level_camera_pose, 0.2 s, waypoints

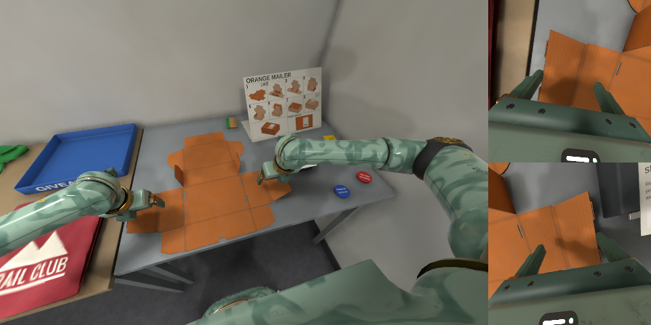R 108 496 351, -9 96 27, 97 2 25, 98. L -323 497 232, -5 96 29, 96 -3 28, 98. Base. Head -16 49. Camera 549, 0 76 65, 100 0 0
R527624338491596527597502525098 L419624308495596529596497528098 B500500500 E500500

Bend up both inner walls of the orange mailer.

R517614335468594511593529525095 L429614311523594526592470525094
